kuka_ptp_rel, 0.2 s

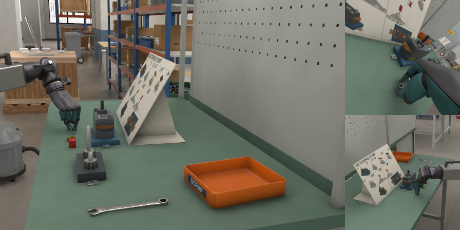R joints -52 95 127 -37 -92 85, 523 423 15, 0 0 -100, 81 -59 0, 0, tips 15 34 122, 17 60 122, 7 33 70, -8 29 65, -17 31 57. Torso joints 513. Base. Camera 848 -760 388, 3 96 -26, 100 -2 3

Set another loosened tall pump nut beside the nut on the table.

GRIP(0.6)
SET_thumb({thumb_x -0.1, thumb_y -3.2, thumb_z -0.1})
SET_index({index_x -0.7, index_y 4.1, index_z 0.9})
SET_ring({ring_x 0.1, ring_y 0.0, ring_z 0.9})
